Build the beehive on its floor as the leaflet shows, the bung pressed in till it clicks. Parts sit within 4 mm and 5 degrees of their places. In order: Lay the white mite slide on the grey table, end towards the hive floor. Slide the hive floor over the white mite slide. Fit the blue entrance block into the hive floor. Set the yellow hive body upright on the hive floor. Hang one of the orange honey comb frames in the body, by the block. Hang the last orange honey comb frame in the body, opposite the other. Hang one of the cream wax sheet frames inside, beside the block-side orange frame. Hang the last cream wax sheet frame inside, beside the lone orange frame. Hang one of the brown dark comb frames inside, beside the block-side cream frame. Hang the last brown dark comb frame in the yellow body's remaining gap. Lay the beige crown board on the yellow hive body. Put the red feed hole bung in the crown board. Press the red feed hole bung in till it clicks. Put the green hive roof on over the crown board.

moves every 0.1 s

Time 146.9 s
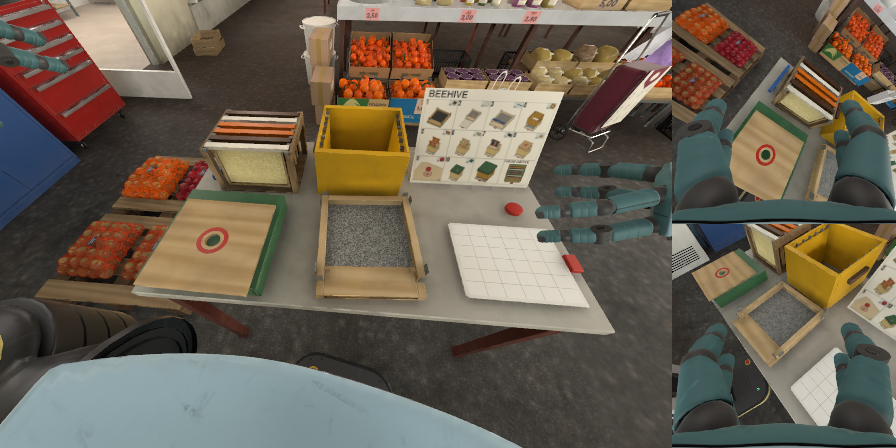C555 R585563306437560550567510573112t519434631i519566631m481566631r481434631e629575217 L395536332497564576584460537112t519566631i519434631m481434631r481566631e383553237 E515554

R500500499 L500500499
E491497
E470492
E447486
L500499499 E439484
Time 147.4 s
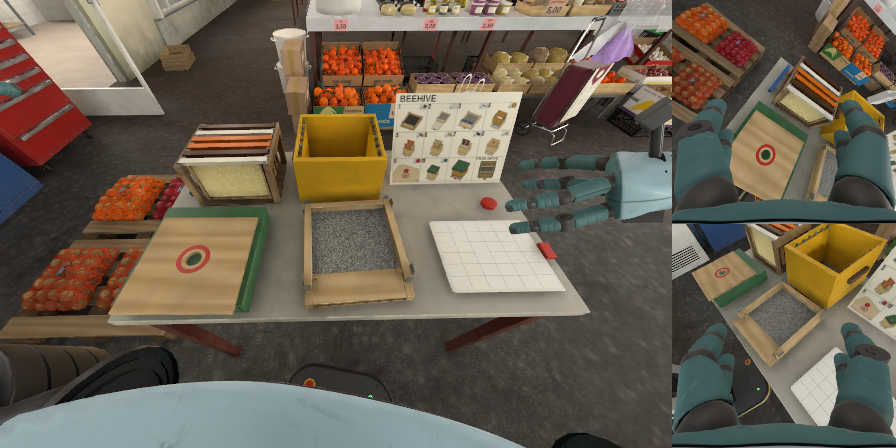C553 R574564316431560540556510582112t519434631i519566631m481566631r481434631e630575234 L382536316486564575578460549112t519566631i519434631m481434631r481566631e383553219 E507552

E453487
hold
hold
hold
hold
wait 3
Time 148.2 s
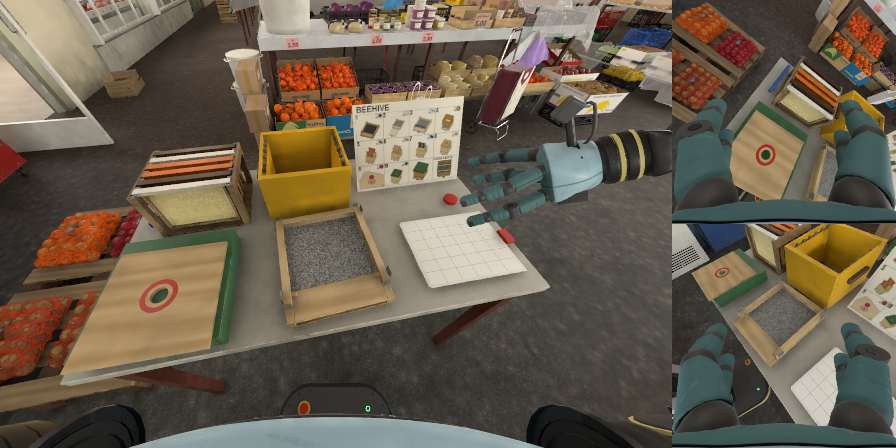C551 R563564323426560531545510589112t519434631i519566631m481566631r481434631e629576250 L373537299477564573571460558112t519566631i519434631m481434631r481566631e386554203 E500550

B498498503
B493493510
R501499498 B486487519
B479481528
B474475536
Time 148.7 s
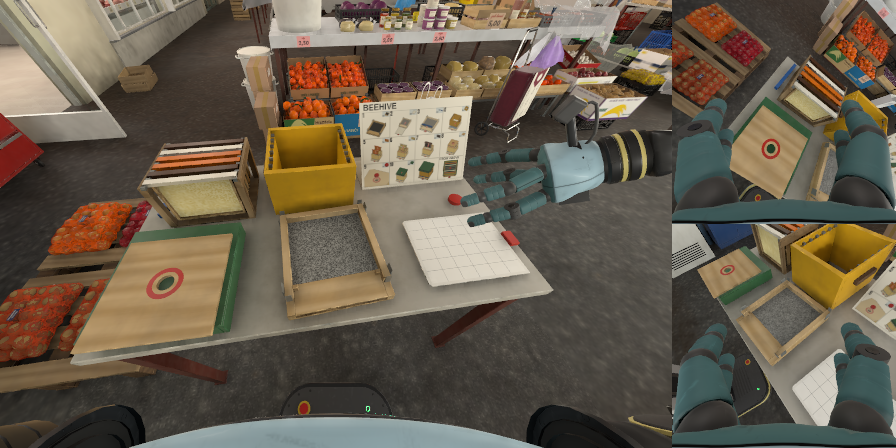C551 R563564323426560531545510589112t519434631i519566631m481566631r481434631e629576248 L373537298477565573571460558112t519566631i519434631m481434631r481566631e387554202 E500550

B469470543
B465465550
B461461556
B458457561
B456455564
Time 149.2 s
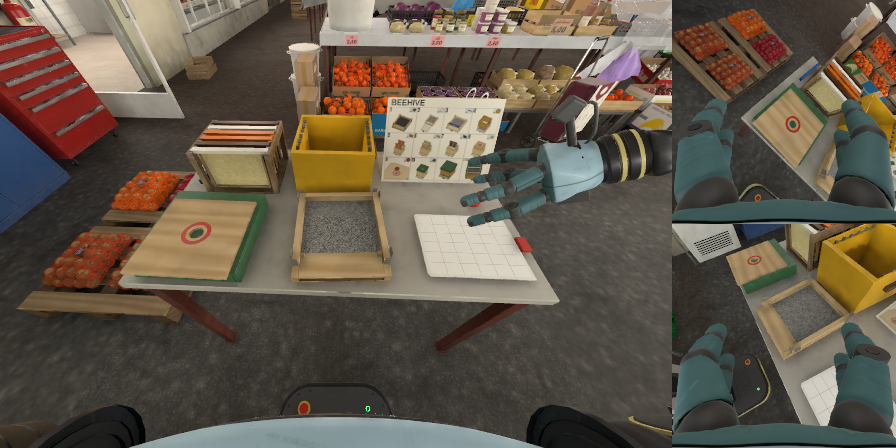C551 R563564323426560531545510589112t519434631i519566631m481566631r481434631e629576249 L373537299477565573571460558112t519566631i519434631m481434631r481566631e387554203 E500550

B454452567
B452450570
B451450571
B451450570
B452451569
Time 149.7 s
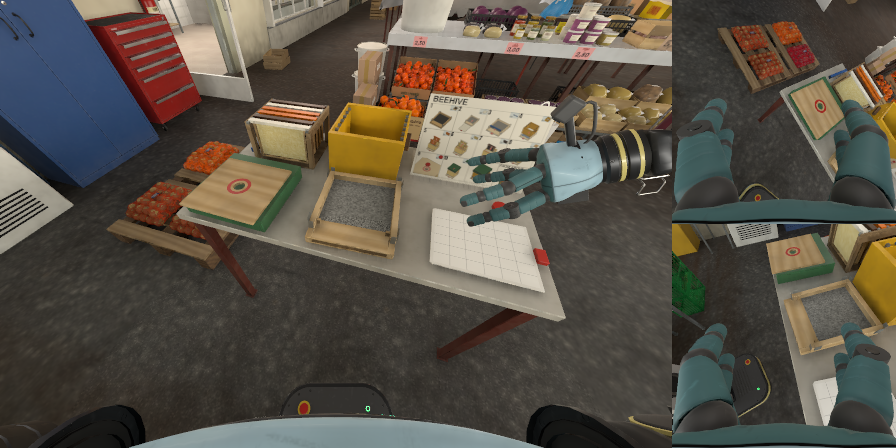C551 R563564323426560531545510589112t519434631i519566631m481566631r481434631e629576250 L373537299477564573571460558112t519566631i519434631m481434631r481566631e386554204 E500550

B454453567
B457456563
B460459558
B463463553
B467467547
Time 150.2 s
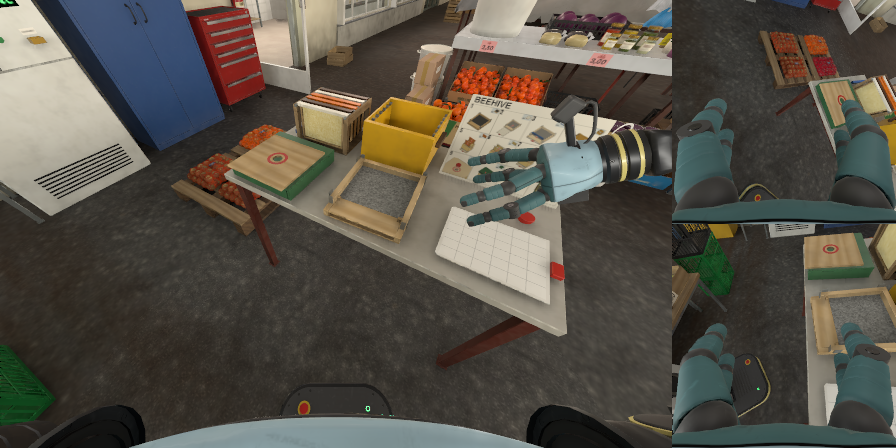C551 R563564323426560531545510589112t519434631i519566631m481566631r481434631e629576250 L373537299477564573571460558112t519566631i519434631m481434631r481566631e386554204 E500550

B471472540
B477478533
B483484525
B489489516
B495495507
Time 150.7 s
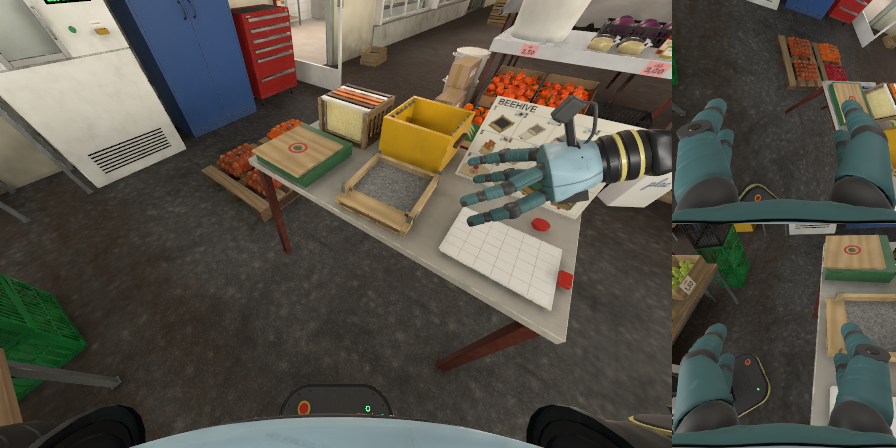C551 R563564323426560531545510589112t519434631i519566631m481566631r481434631e628576250 L372537299476564573571460558112t519566631i519434631m481434631r481566631e386554204 E500550

hold
hold
hold
hold
hold
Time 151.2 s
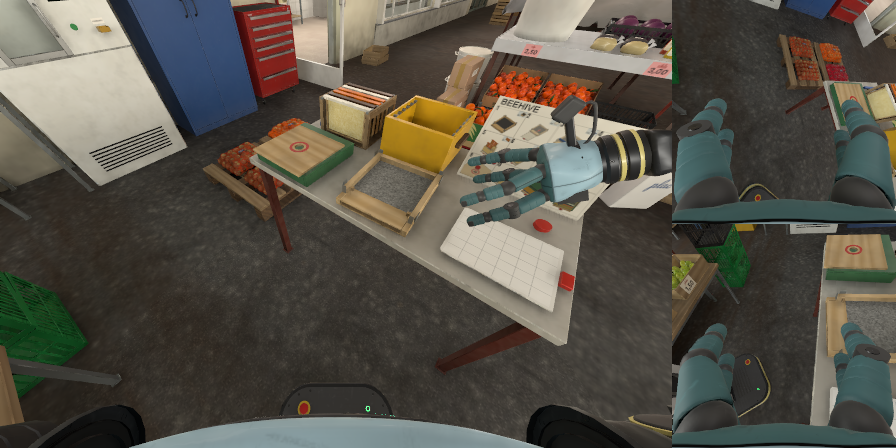C551 R563564323426560531545510589112t519434631i519566631m481566631r481434631e629576249 L373537299477565573571460558112t519566631i519434631m481434631r481566631e386554203 E500550

L502499499
L505500504500502499500
L514502512501506497500e498496505
L528504523501512494500e496492509
L544506535502518490500e494488514
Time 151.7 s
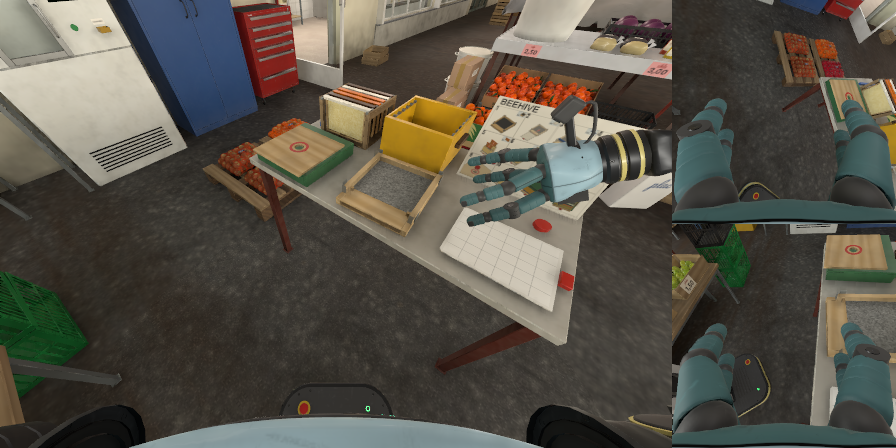C551 R563564323426560531545510589112t519434631i519566631m481566631r481434631e629576250 L376538302482565574573458554112t519566631i519434631m481434631r481566631e385553205 E500550

L561509544502523485500e492484521
L578512550502527478500e490484527
L593514552502530470500e489485534
L605515551501530460500e489487541
L611514547499528450500e489494545
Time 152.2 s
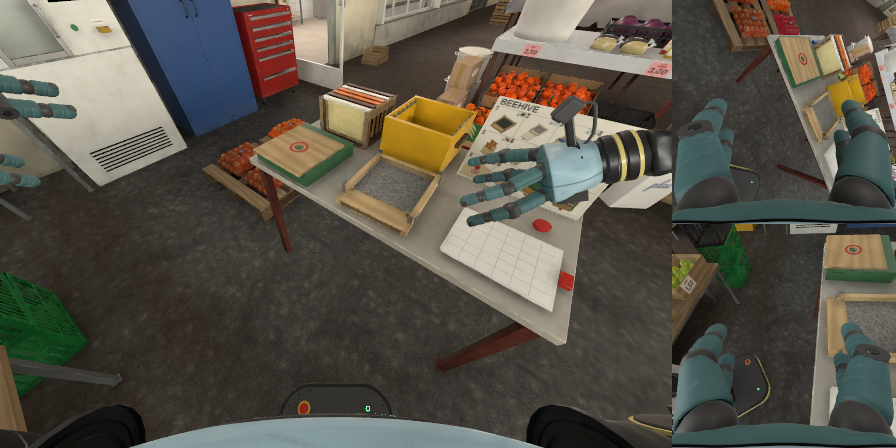C551 R563564323426560531545510589112t519434631i519566631m481566631r481434631e629576250 L408542322529561574571435527112t519566631i519434631m481434631r481566631e381547216 E500550

L610511544495522440500e490501550
L601510543489514431500e493508554
L584514547481503425500e496519556
L561523554470490420500
L535532563458477416500
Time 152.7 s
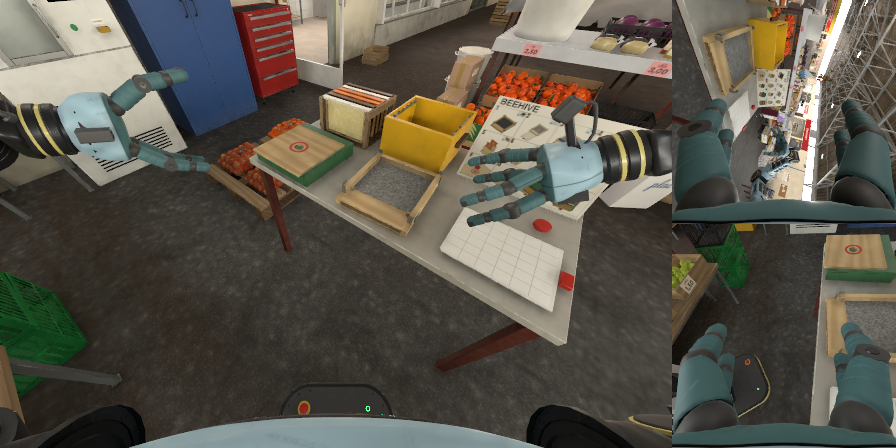C551 R563564323426560531545510588112t519434631i519566631m481566631r481434631e629576249 L447547341579517559496405532112t519566631i519434631m481434631r481566631e378550238 E500550

L510546568445466414500
L486556566432459412500e509552532
L468553555426459410500e510546523
L458540540429460408500e509537515
L455529525437461408500e508528511
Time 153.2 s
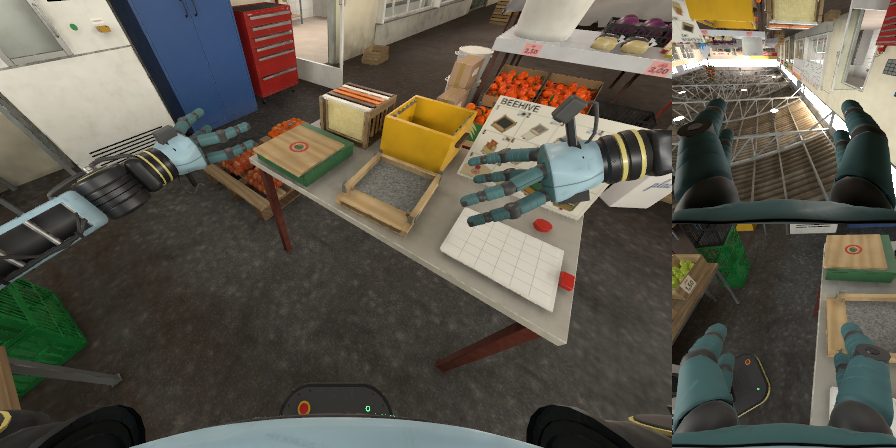C551 R563564323426560531545510589112t519434631i519566631m481566631r481434631e629576249 L444561365548498587413501548112t519566631i519434631m481434631r481566631e380567250 E500550

L458527512443460409500e508523510
L463530500448459412500
L470534490452458416500
L477537480455458422500
L484537472457458429500
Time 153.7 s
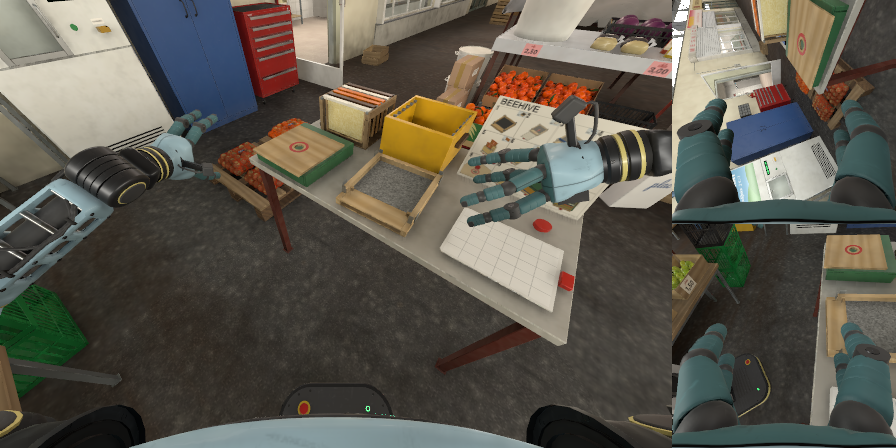C551 R563564323426560531545510589112t519434631i519566631m481566631r481434631e629576249 L428576367512537592491593463112t519566631i519434631m481434631r481566631e383576253 E500550

L489535466459458436500
L494531462461460444500
L498527460464462452500
L501523460466465460500
L502518462470469468500e506511504
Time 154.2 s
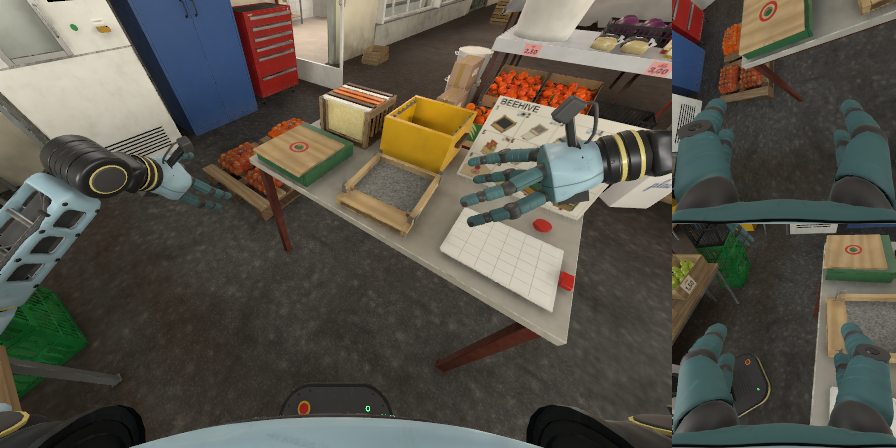C551 R563564323426560531545510589112t519434631i519566631m481566631r481434631e629576249 L425589353512572569574540446112t519566631i519434631m481434631r481566631e386581254 E500550

L502514466474474474500e506511504
L502510471478479480500
L501507477483484486500
L500504484488489491500
L500502490493493495500
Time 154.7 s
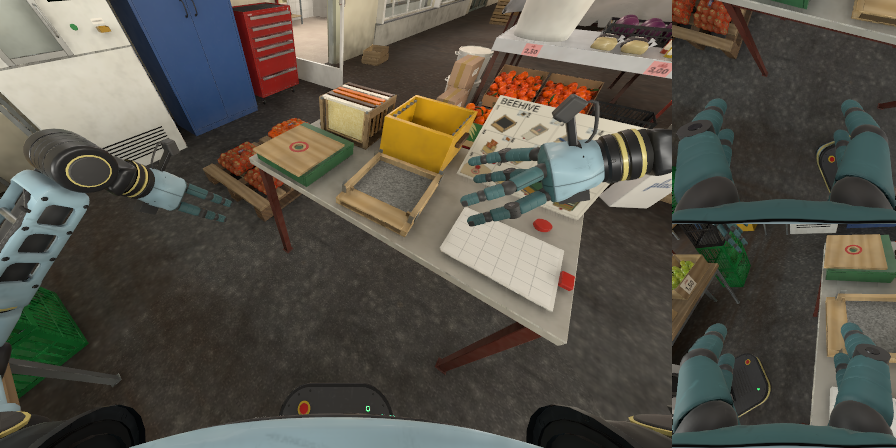C551 R563564323426560531545510589112t519434631i519566631m481566631r481434631e629576249 L426593342517585551593503464112t519566631i519434631m481434631r481566631e387584254 E500550

hold
hold
hold
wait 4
L499499498
hold
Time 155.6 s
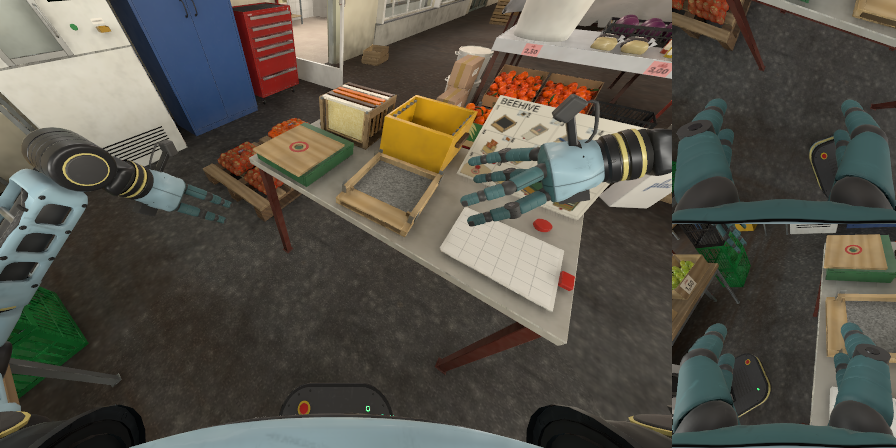C551 R563564323426560531545510589112t519434631i519566631m481566631r481434631e629576249 L426594341517586548594500467112t519566631i519434631m481434631r481566631e387584254 E500550

hold
hold
R508505498501497498500t500502500i500498500m500498500r500502500 L501499499t500498500i500502500m500502500r500498500
R517510498502494496500t500512500i500488500m500488500r500512500 Lt500488500i500512500m500512500r500488500
R530519498504490492500 Lt500488500r500488500
R540525498505486489500t500511500i500489500m500489500r500511500 L501500499t500489500i500511500m500511500r500489500
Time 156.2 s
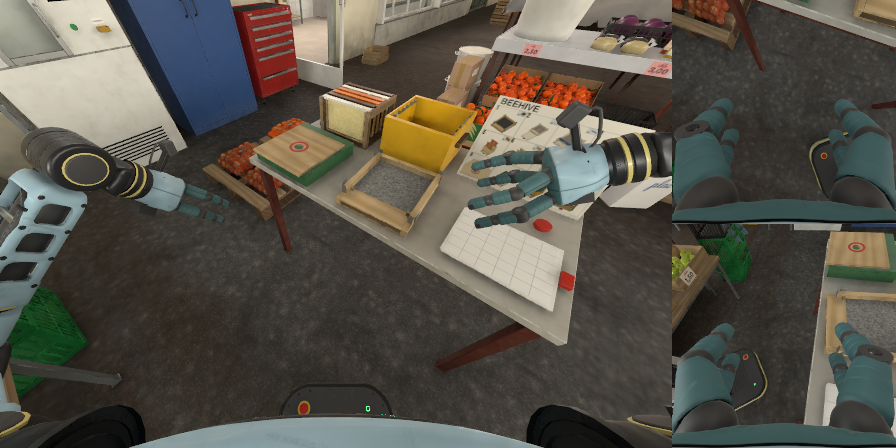C551 R567567323427562528541507591097t519444632i519557632m481557632r481443632e628578249 L426594341517586548594500467098t519557631i519442632m481442632r481558632e387584254 E500550

R547530498506484487500t500511499i500490499m500490499r500510499 Lt500489500i500511500m500511500r500489500
R551532498507482486500t500511500i500489500m500489500r500511500 Lt500489500i500511500m500511500r500489500
R553534497507481486500t500511500i500489500m500489500r500511500 Lt500489500i500511500m500511500r500489500
R554534497507481485500t500512500i500488500m500488500r500512500e502495495 Lt500489500i500511500m500511500r500489500
R554534497507481485500t500512500i500489500m500489500r500511500e506485492 Lt500489500i500511500m500511500r500489500
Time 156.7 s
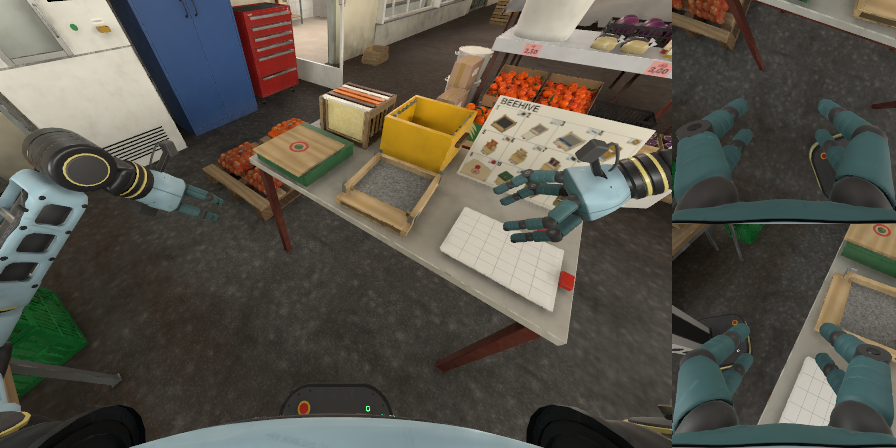C551 R587580323433572518518492598066t519460631i519542631m481542631r481458631e628580247 L427594341517586548594500467067t519541631i519457631m481457632r481543631e387584254 E500550

R554534497507481484500t500510500i500489500m500489500r500511500e507482494 Lt500489500i500511500m500511500r500489500
R554534496507481484500t500505500i500495500m500495500r500505500e509477492 Lt500489500i500511500m500511500r500489500
R553534497507481484500t500503500i500495500m500495500r500505500e508476494 Lt500495500i500510500m500510500r500490500
R553534497507481485500t500504499i500494499m500494499r500506499e506480496 Lt500496500i500505500m500505500r500495500
R554534497507481484500t500513497i500480496m500480496r500520496e505482500 Lt500495499i500506499m500506499r500494499
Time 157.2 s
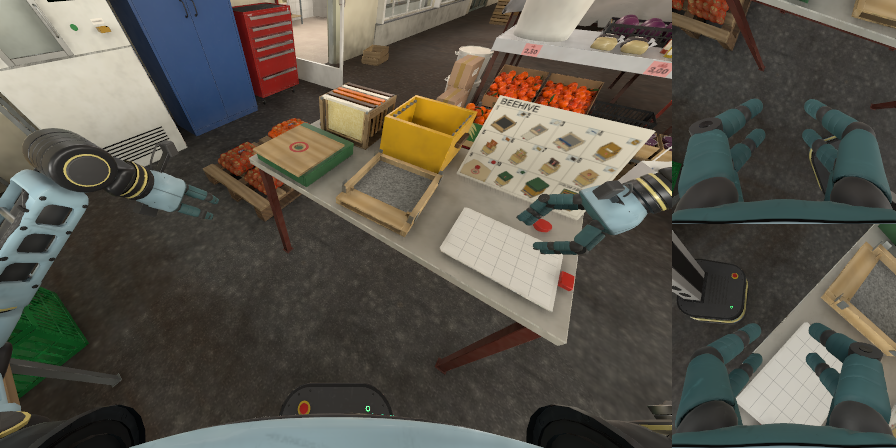C551 R608594322444582510490481598046t519470631i519532631m481532631r481468631e630573244 L426594341517586548594500467041t519528632i519471632m481471632r481529632e387584254 E500550

R554534496507481484500t500505499i500493499m500493499r500507499 Lt500486496i500518495m500518495r500482495
R554534496507482484500t500497501i500503501m500502501r500498501 Lt500499500i500502500m500502500r500498500
R554534496507482484500
R554534497507481484500m500507501r500493501
R554534497507481484500t500498500i500503500
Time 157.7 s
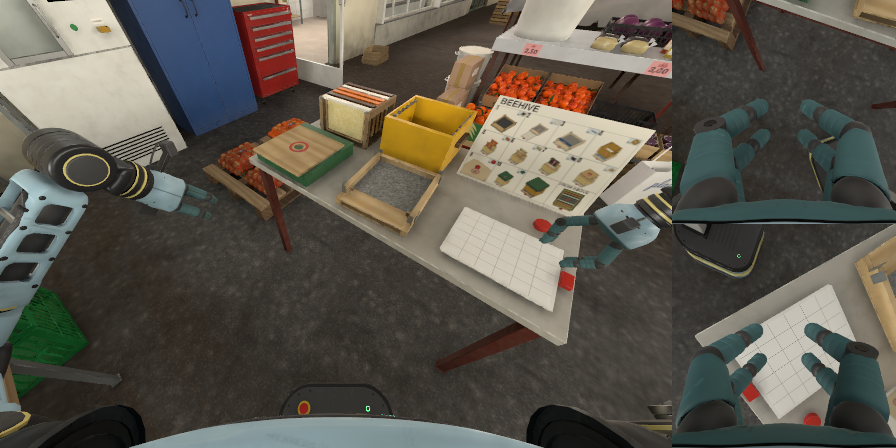C551 R630608321459591507462476589042t519471631i519529631m481528631r481472631e631569245 L426594341517586548594500467033t519525631i519476631m481476631r481524631e387584254 E500550

R554533497507481484500 Lm500498500r500502500
R554533496507481484500 Lt500501500i500499500
R554533496507481484500
R553533496507482485500
R550532497507483485500
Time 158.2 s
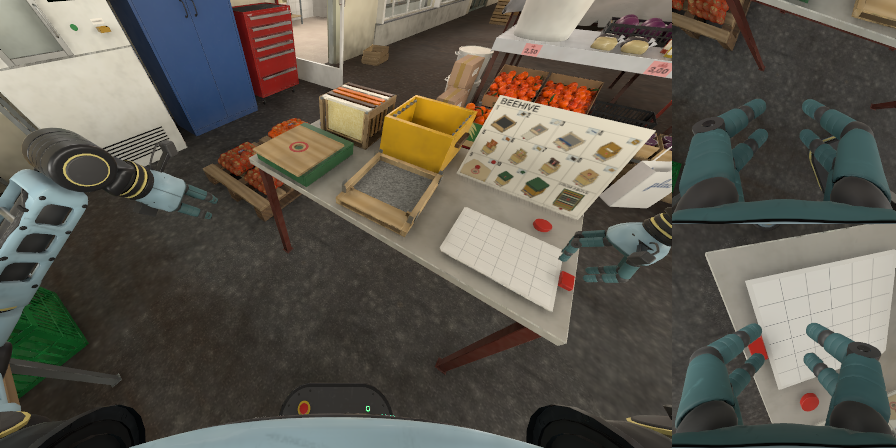C551 R649620321473596507438477575044t519470631i519530631m481530631r481470631e630570248 L426594341517586548594500467036t519526631i519474631m481474631r481526631e387584254 E500550

R542527498506485487500
R532520498505488489500
R520512498
R511506499
hold
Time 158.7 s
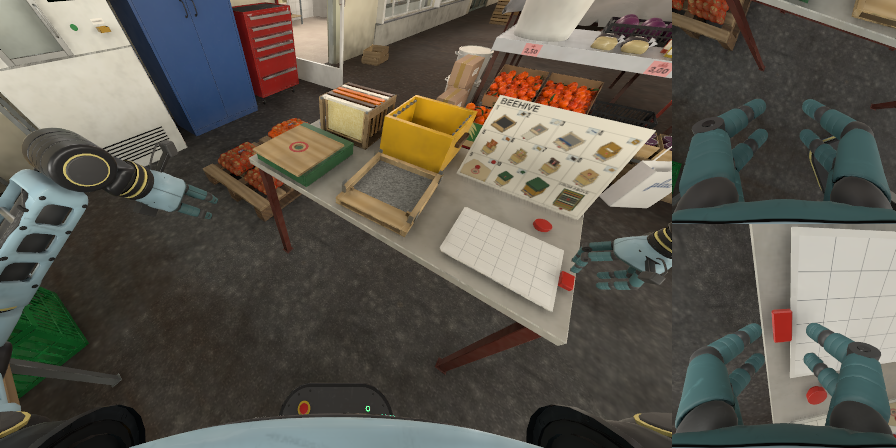C551 R664630320485598511423482561044t519470631i519530631m481530631r481470631e629572251 L426594341517586548594500467036t519526631i519474631m481474631r481526631e387584254 E500550

hold
R500499499
hold
hold
R498509499
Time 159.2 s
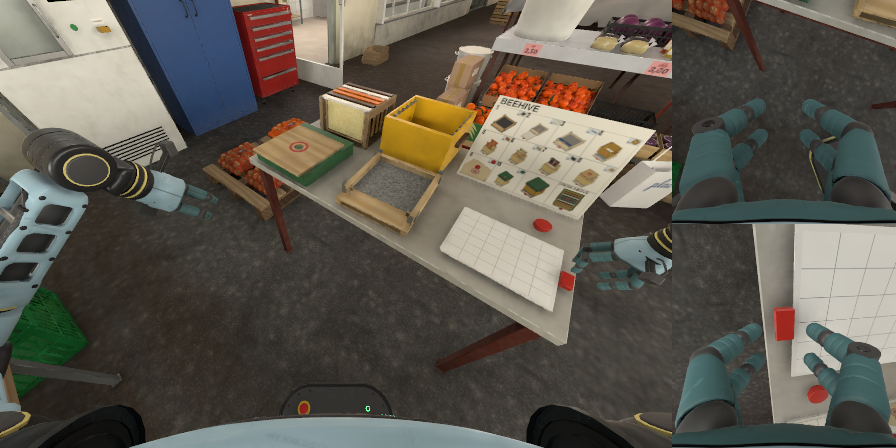C551 R664630320486598511423483561044t519470631i519530631m481530631r481470631e629573251 L426594341517586548594500467036t519526631i519474631m481474631r481526631e387584254 E500550

R496520499
R494528500
R494530501t500505500i500495500m500495500r500505500
R495528501
R496523501t500505500i500495500m500495500r500505500
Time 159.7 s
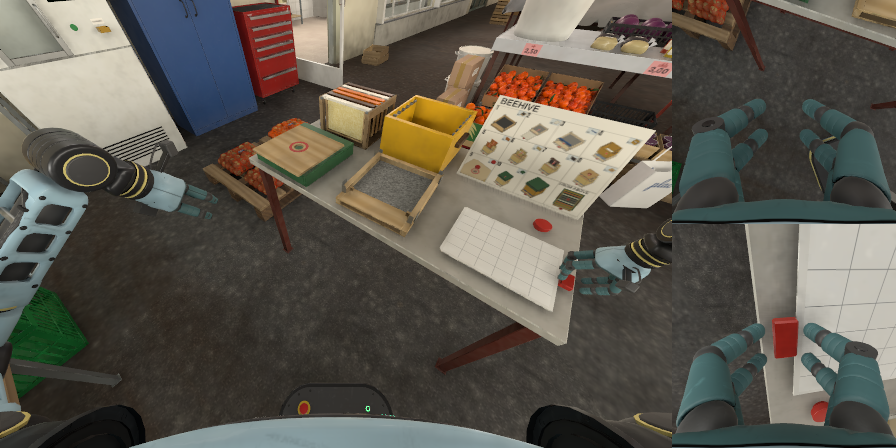C551 R663641321486598511423482561036t519474631i519527631m481527631r481473631e628577252 L426594341517586548594500467036t519526631i519474631m481474631r481526631e387584254 E500550

R497515500t500505500i500495500m500495500r500505500
R498508500t500505500i500495500m500495500r500505500
Rt500505500i500495500m500495500r500505500
Rt500505500i500495500m500494500r500505500
Rt500499500i500499500m500499500r500505500
Rt500501499i500498499m500498499r500501499
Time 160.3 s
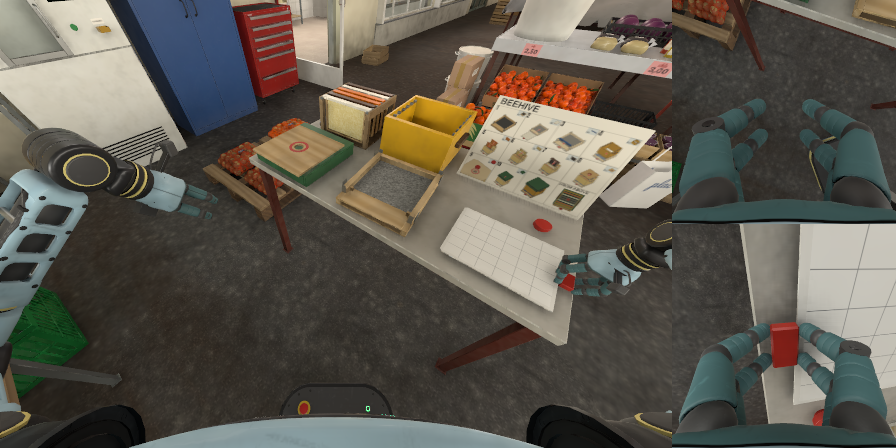C551 R662644321486598511423483561028t519479631i519523632m481523632r481479632e627579253 L426594341517586548594500467036t519526631i519474631m481474631r481526631e387584254 E500550

Rt500516494i500475490m500475490r500523490
Rt500530485i500456473m500456473r500542474
Rt500538476i500448457m500448457r500551458
hold
Rt500536477
Rm500449457
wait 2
R499498498
R498498498
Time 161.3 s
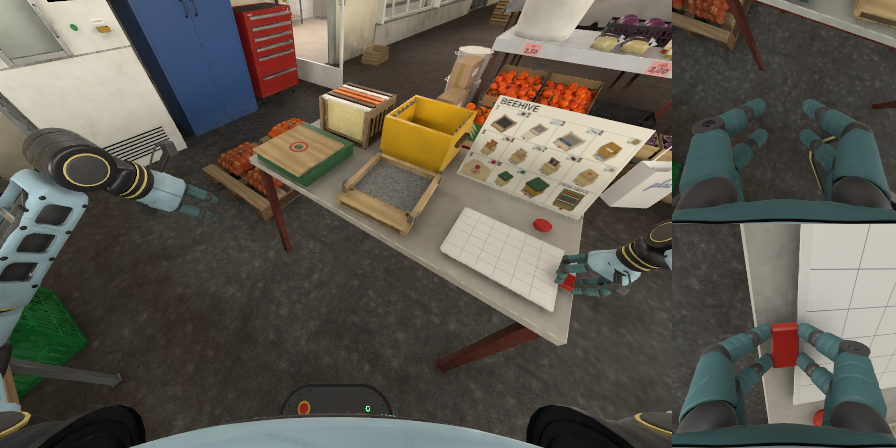C551 R662644321486598511423483561022t519482630i519520631m481520631r481482630e627579253 L426594341517586548594500467036t519526631i519474631m481474631r481526631e387584254 E500550

hold
hold
hold
R499487499
R499475499500500501500
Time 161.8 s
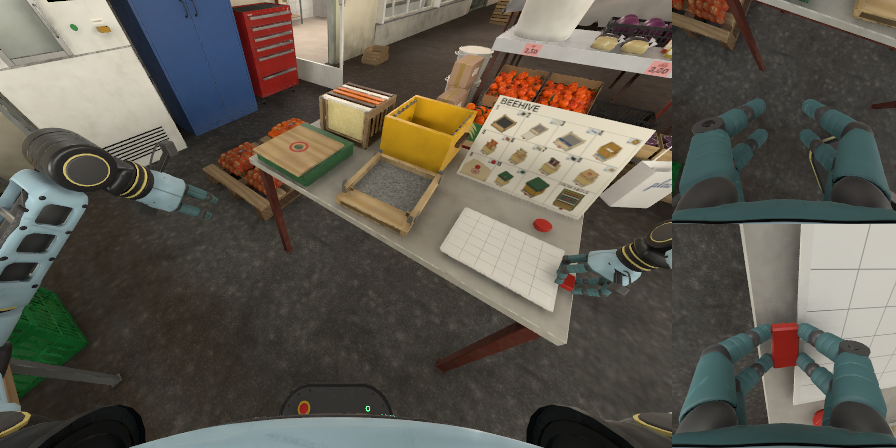C551 R662643321486598511423483561022t519482629i519520631m481520631r481482630e627578252 L426594341517586548594500467036t519526631i519474631m481474631r481526631e387584254 E500550

R497459499501500501500
R492449498502502502500
R477449497502505502500e511473476
R460456497502509502500t500535479m500449456r500548459e508482470
R443470497501512502500
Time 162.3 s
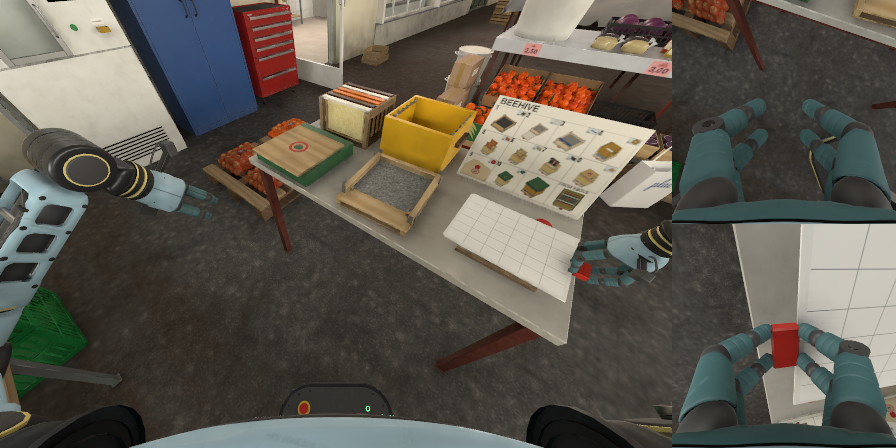C551 R657627321486598513426481565022t519482629i519520631m481520631r481482630e631570245 L426594341517586548594500467036t519526631i519474631m481474631r481526631e387584254 E500550

R432482497501515502500
R428491496501517502500
R427495495501518501500
R426497495501519501500
R426498495501519502500e495514488
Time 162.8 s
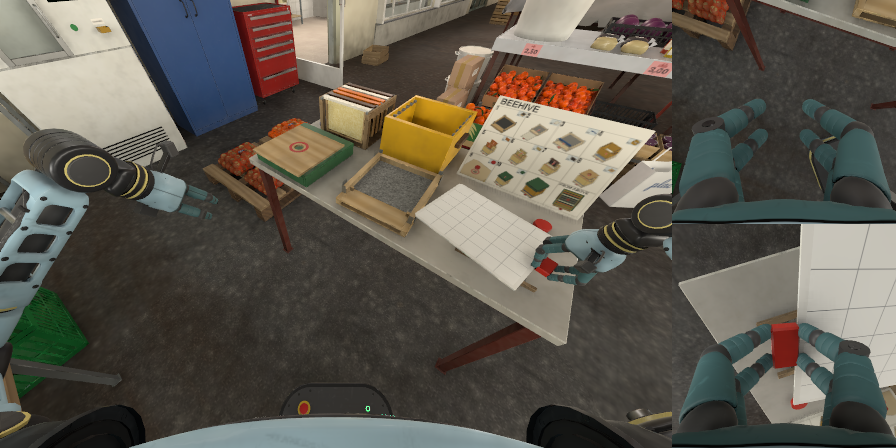C551 R630623320490598515442482580022t519482629i519520631m481520631r481482630e629578235 L426594341517586548594500467036t519526631i519474631m481474631r481526631e387584254 E500550

R425499495502518502500
R425499496502518502500
R424499496502518502500
R424498497501518502500
R424499497501518502500
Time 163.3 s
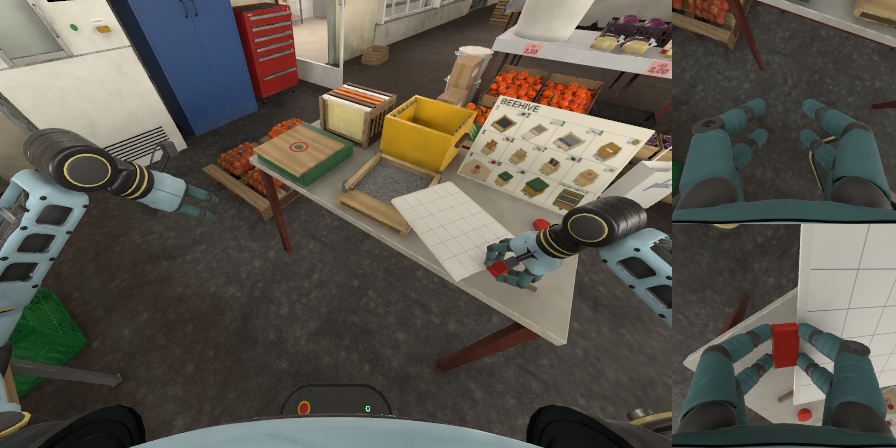C551 R600622318495598518464481591022t519482629i519520631m481520631r481482630e629578237 L426594341517586548594500467036t519526631i519474631m481474631r481526631e387584254 E500550

R425499496501518502500e500496533
R426500495501519502500e488523537
R426499496502518502500e474546542
R424498498502518502500e464553548
R423497498502517501500t500534479i500449456e460543554
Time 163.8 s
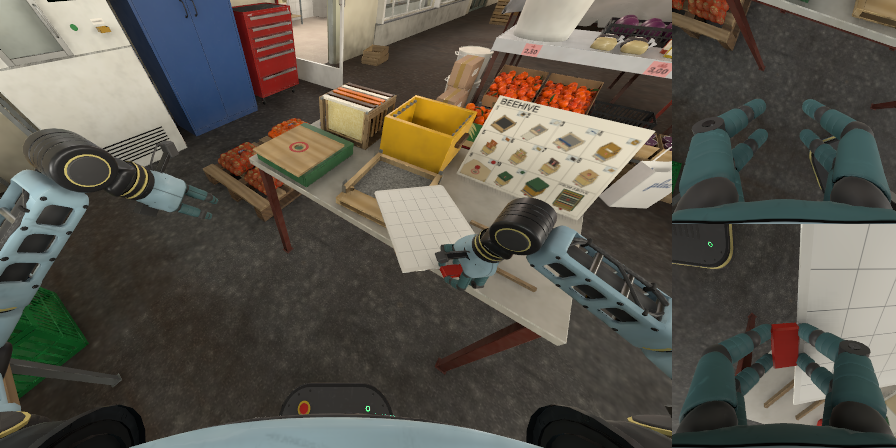C551 R574623316498598518486482597022t519482629i519520631m481521631r481482630e623587252 L427594341517586548594500467036t519526631i519474631m481474631r481526631e387584254 E500550

R423496498502517501500e459528558
R424496498502517501500e458515560
R425497497502517501500e455506560
R426498497502517501500e451499559
R426498496502518500500e448493557
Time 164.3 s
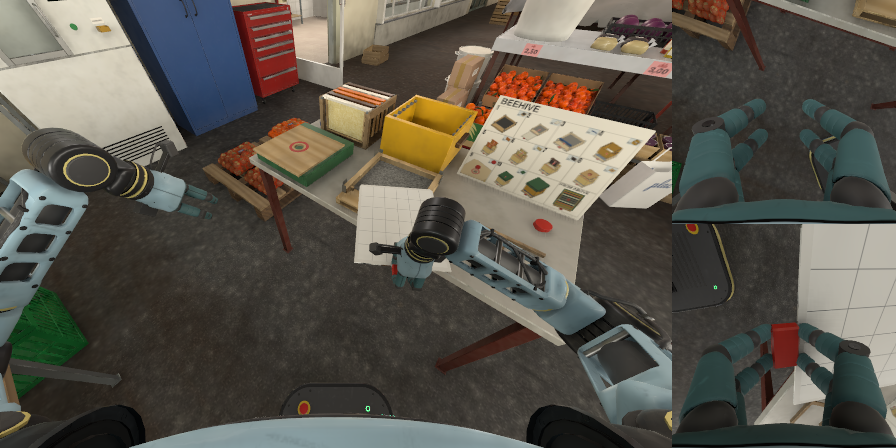C551 R541622315503598519513481597022t519482629i519520631m481520631r481482630e605594276 L427594341517586548594500467036t519526631i519474631m481474631r481526631e387584254 E500550

R426499496501518500500e444486554
R427499496501518500500e441481550
R427499496501518501500e438476544
R427499497501518501500e436471539
R428499497501518501500e434468532
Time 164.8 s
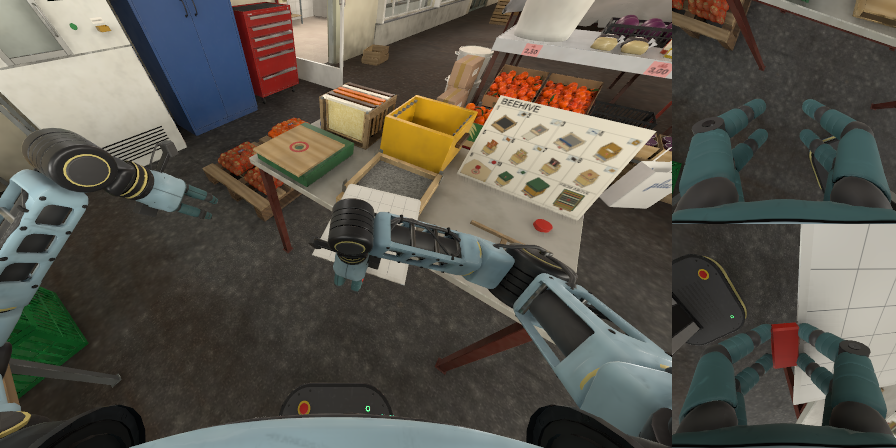C551 R512622314508598518536481591022t519482629i519520631m481520631r481482630e581587295 L427594340517586548594500467036t519526631i519474631m481474631r481526631e387584254 E500550

R430504497501517501500e435465525
R435510497501516501500e439468517
R449523497502513501500e450481507
R463533498502509501500e464497499
R479537498e479508495
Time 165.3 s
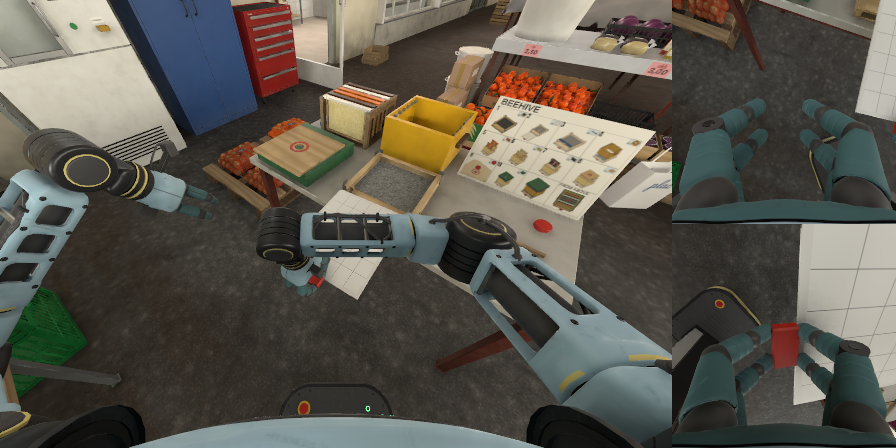C551 R489628313513598517554479582022t519482629i519520631m481520631r481482630e558577301 L427594340517586548594500467036t519526631i519474631m481474631r481526631e388584254 E500550

R490535498500503502500e489513494
R497524499
hold
hold
hold
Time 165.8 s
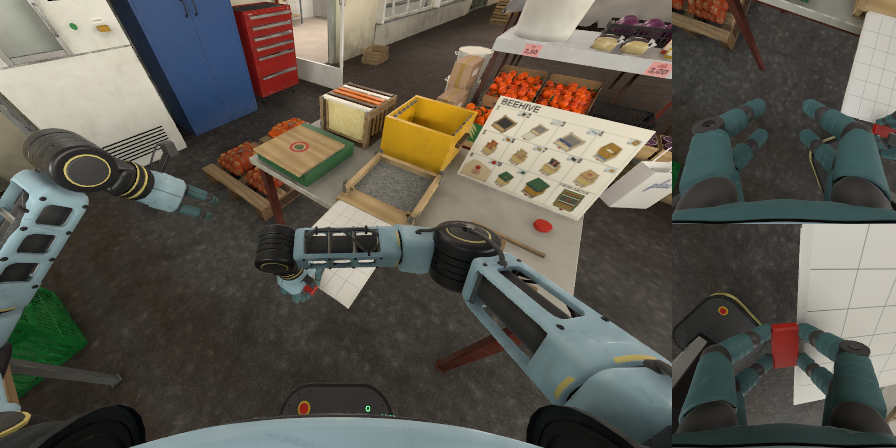C551 R486638313511598516556481581022t519482629i519520631m481521631r481482630e556581300 L427594340517586548594500467036t519526631i519474631m481474631r481526631e388584254 E500550

hold
R501499499502500499500
Rt500534480i500449455m500449455
hold
R500501499
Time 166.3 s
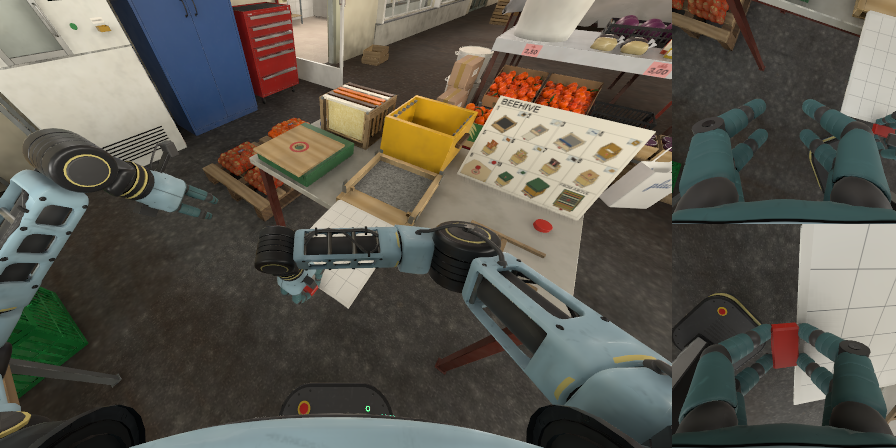C551 R486638313512598516556480580022t519482629i519520631m481520631r481482630e556581300 L427594340517586548594500467036t519526631i519474631m481474631r481526631e388584254 E500550

R501508501501499500500
R503516504
R509516511502499501500
R514511519
R522505528
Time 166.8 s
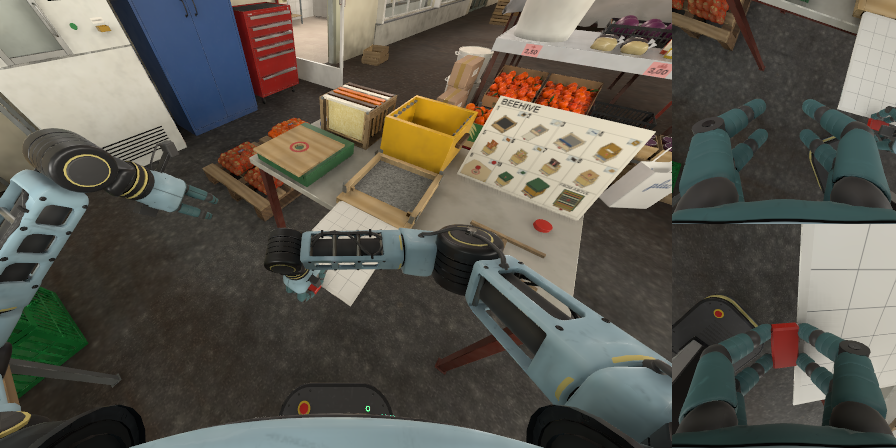C551 R487643316510598517556480581022t519482629i519520631m481520631r481482630e558582299 L427594340517586548594500467036t519526631i519474631m481474631r481526631e388584254 E500550

R527501536
R534500545
R538499552e522489505
R542499556e521488505
R544499559
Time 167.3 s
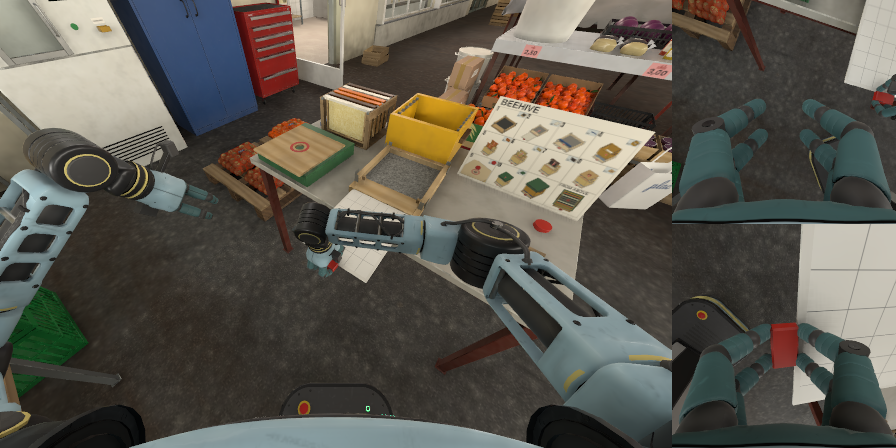C551 R499643333510598517556480581022t519482630i519520631m481520631r481482630e567580301 L427594341517586549594500467036t519526631i519474631m481474631r481526631e388584255 E500550

R544499559501500499500
R544498559
R543498558
R543498557
R540499553
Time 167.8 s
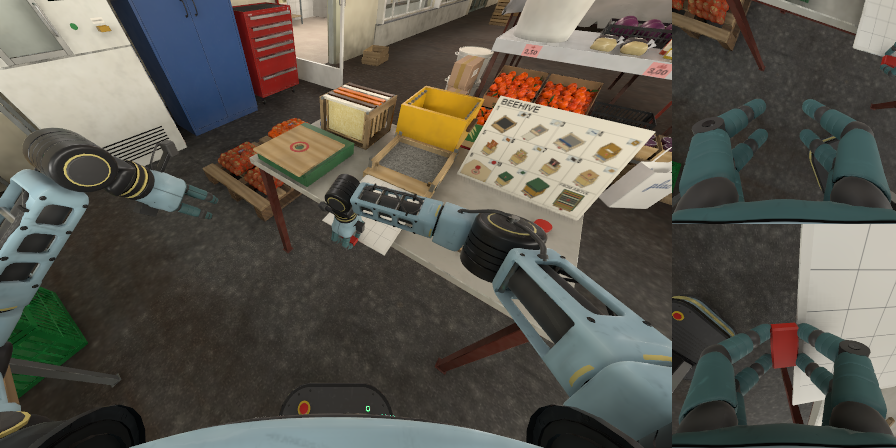C551 R516643357510598516556481581022t519482630i519520631m481520631r481482630e570577302 L427594341517586548594500467036t519526631i519474631m481474631r481526631e388584255 E500550

R537499548
R531500540
R527501534502500500500t500527487i500457471m500457471r500542473
R520501524t500510497i500483494m500483494r500517494
R512500513501500500500t500499500i500501500m500501500r500499500
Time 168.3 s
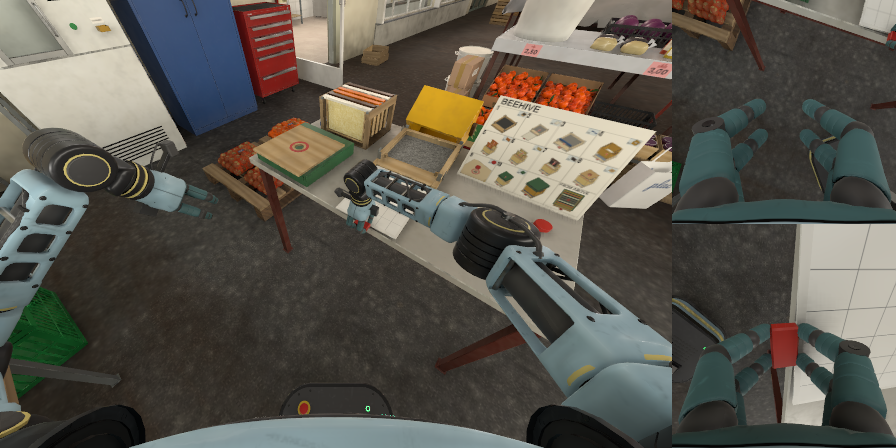C551 R525644370510598516556481581023t519481630i519520631m481520631r481481631e567576302 L427594341517586548594500467036t519526631i519474631m481474631r481526631e388584254 E500550

Rt500497500i500503500m500503500r500497500
Rt500495500i500504499m500504499r500495500
R500498498t500493500i500506499m500506499r500492500
Rt500494501i500505500
Rm500503500r500496500
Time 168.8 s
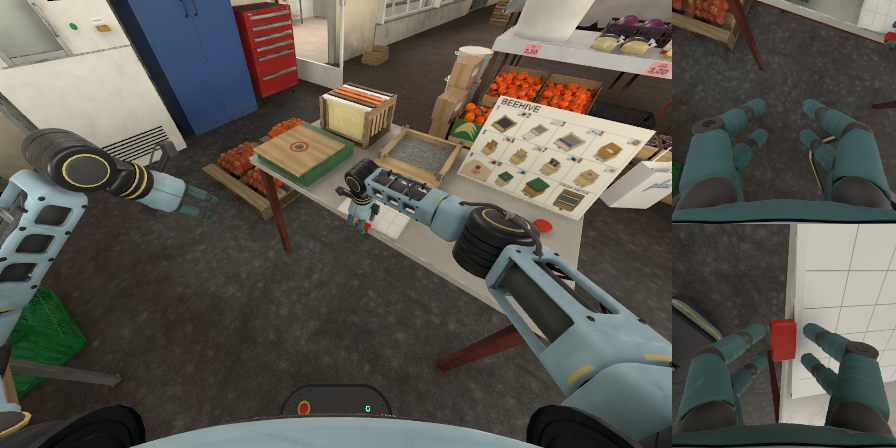C551 R526644372510598517556480581038t519473631i519527631m481528631r481473631e567575302 L427594340517586548594500467036t519526631i519474631m481474631r481526631e387584254 E500550

hold
R501499499503500498500
R500498498506500495500e502497500
R500496497510500492500
R500495497513500490500
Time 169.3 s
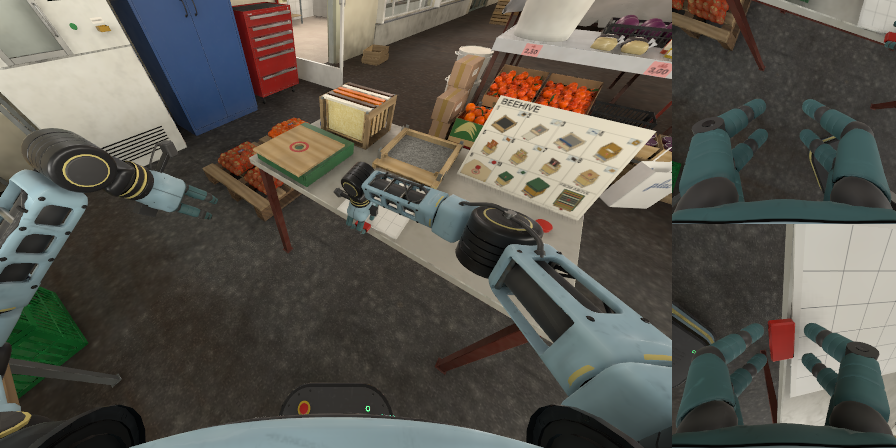C551 R526643372516596524554471579040t519472631i519528631m481528631r481472631e567575302 L427594340517586548594500467036t519526631i519474631m481474631r481526631e387584254 E500550

R500494497515501489500
R502494499516500488500
R505495504514500490500
R508496509511500492500
R511498513508500494500
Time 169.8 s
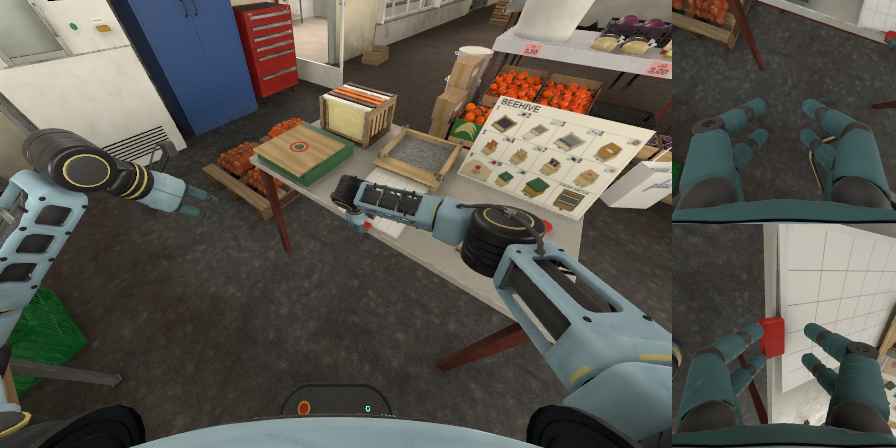C551 R527641373528587540549451572040t519472631i519528631m481528631r481472631e569574303 L427594340517586548594500467036t519526631i519474631m481474631r481526631e387584254 E500550

R512499514506500496500
R509499510
R505499505502500499500
hold
hold
